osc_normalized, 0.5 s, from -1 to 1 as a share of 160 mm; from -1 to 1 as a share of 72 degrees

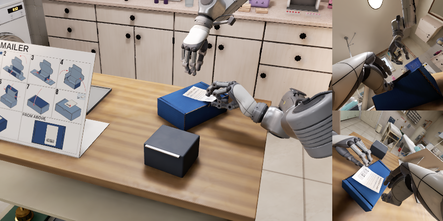R 726 -213 935, 0 0 -100, 34 94 0, 24, tips 15 31 134, 25 71 135, 7 71 135, -11 43 72. L 639 -108 887, 86 -24 -44, -43 12 -90, 21, tips 15 -32 135, 25 -69 135, 6 -69 135, -11 -43 71. Base. Camera 505 858 1410, 25 -82 -51, -95 -30 1

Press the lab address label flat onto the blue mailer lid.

[0.000, 0.000, 0.000, 0.000, 0.000, 0.000, 0.54, 0.000, 0.000, 0.000, 0.000, 0.000, 0.000, 0.000, 0.000, 0.000, 0.000, 0.000, 0.000, 0.046, -0.095, 0.099, 0.000, 0.000, 0.000, 0.60, 0.000, 0.000, 0.000, 0.000, 0.000, 0.000, 0.000, 0.000, 0.000, 0.000, 0.000, 0.000, 0.000, 0.000, 0.000]
